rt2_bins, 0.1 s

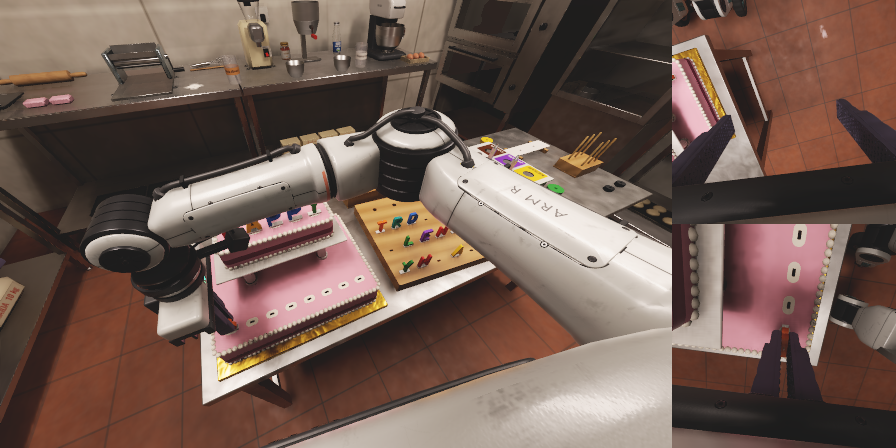R 339 138 118, 0 0 -100, -99 -14 0, 8. L 392 411 320, 0 1 -100, 0 100 1, 128. Base. Head -15 48. Camera 146 -20 552, 65 -17 -74, -26 -97 0

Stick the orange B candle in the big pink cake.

0 128 128 128 128 128 128 195 128 128 128 128 128 128 0 128 128 128 128 128
